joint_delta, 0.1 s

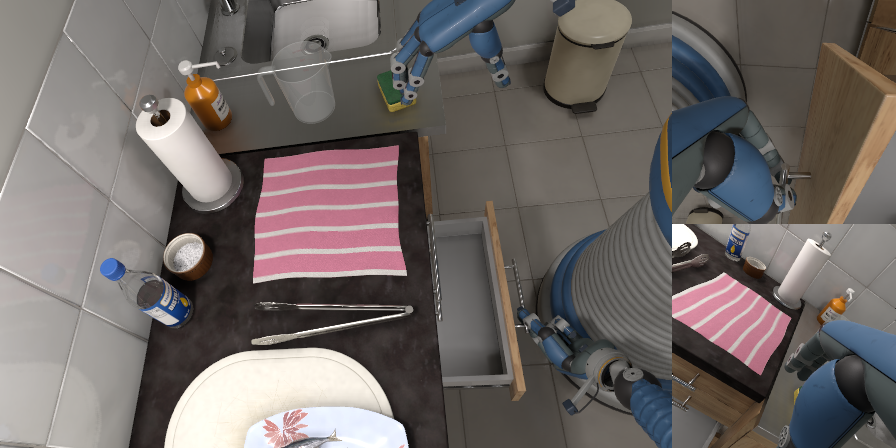R joints 157 -2 8 134 22 15 -15, 564 -205 1029, 0 0 -100, 100 0 0, 154, tips 26 -17 196, 37 167 199, 7 168 200, -22 168 194. L joints 33 47 75 94 -51 11 106, 418 110 513, 56 -82 -13, 21 -1 98, 0, tips 26 -63 197, 30 -92 200, 11 -72 102, -19 -68 91. Torso joints 287. Camera 645 490 1774, 18 -48 -86, -98 0 -20

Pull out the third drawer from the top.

R500499500500500501500500 L438525509541443537505501t503473489i505529488m500500500r500501500
